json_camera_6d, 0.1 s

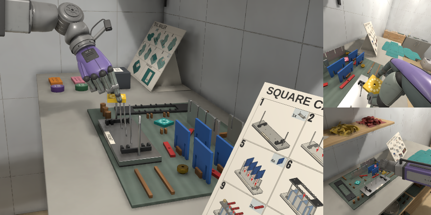R -116 -33 909, 35 83 43, 36 31 -88, 22, tips 15 16 122, 15 74 123, 7 33 70, -8 28 65, -16 31 57. Base. Camera 1229, 4 -95 -32
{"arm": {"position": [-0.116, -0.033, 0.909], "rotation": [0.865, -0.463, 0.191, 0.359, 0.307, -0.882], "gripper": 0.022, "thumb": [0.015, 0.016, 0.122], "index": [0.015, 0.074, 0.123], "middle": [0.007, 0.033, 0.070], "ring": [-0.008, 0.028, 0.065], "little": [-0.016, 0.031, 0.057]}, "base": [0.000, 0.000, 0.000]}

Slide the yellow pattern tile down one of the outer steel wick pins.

{"arm": {"position": [-0.120, -0.028, 0.909], "rotation": [0.875, -0.451, 0.178, 0.339, 0.306, -0.890], "gripper": 0.008, "thumb": [0.016, 0.029, 0.120], "index": [0.016, 0.061, 0.121], "middle": [0.007, 0.033, 0.070], "ring": [-0.008, 0.028, 0.063], "little": [-0.016, 0.031, 0.058]}, "base": [0.000, 0.000, 0.000]}
